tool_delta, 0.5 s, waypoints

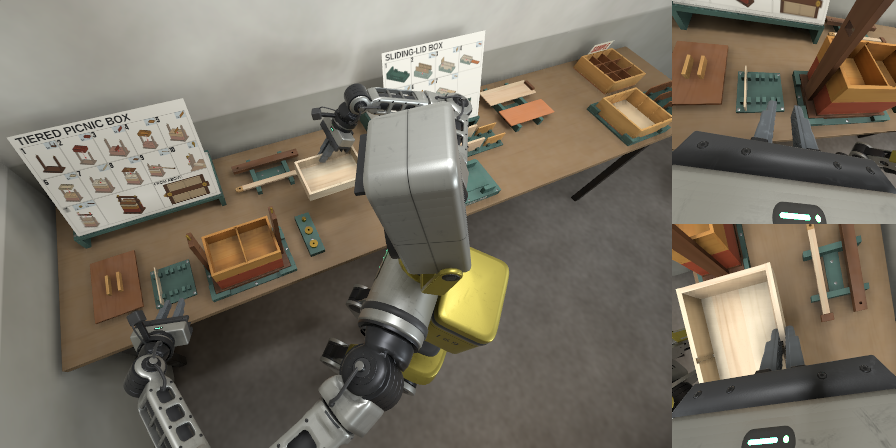R 4 757 655, -41 89 -18, -40 0 92, 7. L -358 831 216, -14 57 81, 99 0 17, 22. Base. Camera 958, 5 87 49, 100 -6 0

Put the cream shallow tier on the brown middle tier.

R666496480500500500493 L500500500 B500500500
